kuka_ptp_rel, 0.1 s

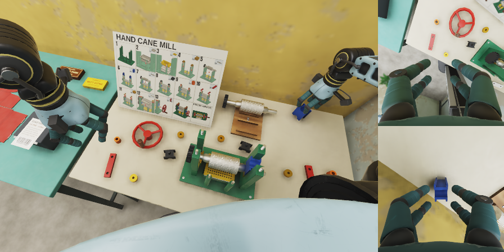R joints 58 78 -81 68 -88 67 68, 420 -578 78, 0 0 -100, -20 98 0, 40, tips 19 -28 131, 19 27 131, -19 28 131, -19 -28 131. L joints 101 57 -93 129 -82 91 -19, 362 168 276, 0 0 -100, -2 -100 0, 38, tips 18 27 131, 19 -27 131, -19 -27 131, -19 27 131. Torso joints 768. Base. Camera 118 -17 651, 48 -12 -87, -23 -97 0

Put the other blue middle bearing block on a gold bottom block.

R: PTP_REL {A1 -0.46, A2 -0.33, A3 -0.07, A4 -0.50, A5 0.16, A6 -0.53, A7 -0.24}
R: GRIP(30.7)
L: GRIP(37.6)
